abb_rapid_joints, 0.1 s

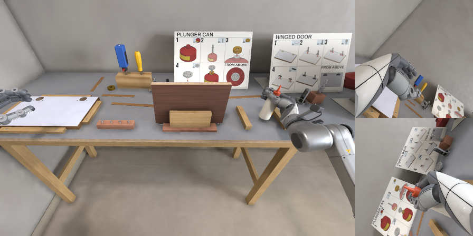R joints 19 40 0 105 -149 28 -63, 724 -274 126, 68 72 17, 74 -65 -17, 0, tips 19 52 130, 25 57 136, 6 48 130, -12 56 128. L joints -35 53 28 128 13 5 121, 447 499 197, 71 -71 -2, -65 -64 -40, 38, tips 14 -24 134, 25 -78 135, 6 -78 135, -11 -78 131. Torso joints 565. Base. Camera 137 12 453, 75 10 -65, 13 -99 0
T_ROB_R: MoveAbsJ [19.1,40.3,-0.3,105.0,-149.0,28.0,-63.3], vmax, fine, tool0;
T_ROB_R: g_MoveTo 0.0;
T_ROB_R: Set_thumb [19.1,52.0,130.1];
T_ROB_R: Set_index [25.3,57.2,136.2];
T_ROB_R: Set_middle [6.3,48.0,129.8];
T_ROB_R: Set_ring [-12.3,55.7,128.0];
T_ROB_L: MoveAbsJ [-34.9,53.2,28.4,127.6,12.8,5.3,120.6], vmax, fine, tool0;
T_ROB_L: g_MoveTo 37.8;
T_ROB_L: Set_thumb [14.1,-23.6,134.5];
T_ROB_L: Set_index [24.8,-77.5,135.5];
T_ROB_L: Set_middle [6.4,-77.8,135.1];
T_ROB_L: Set_ring [-11.2,-78.5,131.3];
Set_torso [565.3];
Set_base [0.0,0.0,0.0];

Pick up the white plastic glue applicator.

T_ROB_R: MoveAbsJ [17.7,36.8,0.7,106.4,-150.6,26.1,-69.4], vmax, fine, tool0;
T_ROB_R: Set_thumb [24.2,72.3,119.1];
T_ROB_R: Set_index [19.9,32.8,124.3];
T_ROB_R: Set_middle [5.6,43.8,126.8];
T_ROB_R: Set_ring [-12.2,54.3,127.6];
T_ROB_L: MoveAbsJ [-34.8,53.1,28.1,127.6,12.7,5.3,120.4], vmax, fine, tool0;
T_ROB_L: Set_thumb [13.7,-23.7,134.5];
T_ROB_L: Set_index [24.7,-77.4,136.0];
T_ROB_L: Set_middle [6.3,-77.7,135.8];
T_ROB_L: Set_ring [-11.2,-78.4,131.3];
Set_torso [566.9];
Set_base [-0.1,-0.1,0.0];
